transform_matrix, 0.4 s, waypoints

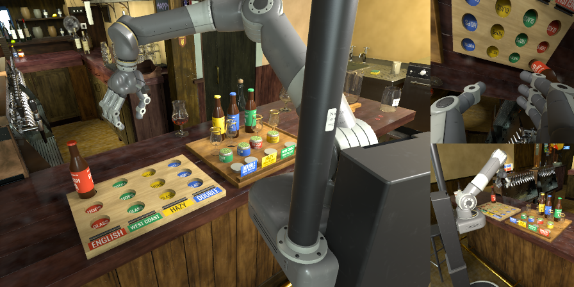R 588 437 268, 15 16 -98, -51 86 6, 68, tips 0 -47 176, 30 44 178, 0 44 178, -30 44 178. Base. Camera -376 403 622, 85 -25 -46, -30 -95 -4
matrix: -0.845 -0.512 0.154 0.588 -0.490 0.857 0.157 0.437 -0.212 0.057 -0.976 0.268; gripper: 0.068; thumb: 0.000 -0.047 0.176; index: 0.030 0.044 0.178; middle: 0.000 0.044 0.178; ring: -0.030 0.044 0.178
base: 0.000 0.000 0.000

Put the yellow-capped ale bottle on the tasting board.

matrix: -0.974 -0.172 0.148 0.658 -0.160 0.983 0.094 0.305 -0.162 0.068 -0.984 0.275; gripper: 0.067; thumb: 0.000 -0.046 0.176; index: 0.030 0.045 0.178; middle: 0.000 0.045 0.178
